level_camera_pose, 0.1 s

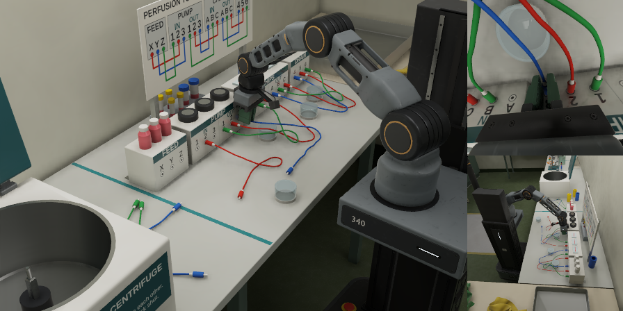R 26 849 1597, -10 99 7, -55 0 -83, 11. Base. Camera 903, -1 53 85, 100 2 0
R506712649490599507445500417011 B500500500

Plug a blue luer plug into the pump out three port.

R503712652489599507445500417000
